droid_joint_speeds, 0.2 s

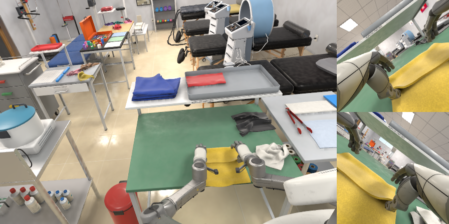R joints 43 26 -67 79 -26 -51 93, 767 -55 39, 56 5 -83, 83 7 56, 66, tips 12 11 134, 25 93 136, 6 94 135, -11 94 132. L joints 38 35 -60 80 -26 -35 89, 778 140 39, 55 -10 -83, -81 16 -56, 66, tips 12 -11 134, 25 -94 135, 7 -93 135, -11 -94 131. Torso joints 703. Base. Camera -134 304 1028, 82 1 -57, -6 -99 -10

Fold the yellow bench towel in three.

[0.00, 0.00, 0.00, 0.00, 0.00, 0.00, 0.00, 0.26, -0.001, -0.009, 0.000, 0.000, 0.000, 0.000, 0.000, 0.000, 0.000, 0.000, 0.000, 0.000, 0.00, 0.00, 0.00, 0.01, 0.00, 0.00, 0.00, 0.28, 0.000, 0.005, -0.002, 0.000, 0.000, 0.000, 0.000, 0.000, 0.000, 0.000, 0.000, 0.000, 0.000, 0.000, 0.000, 0.00]
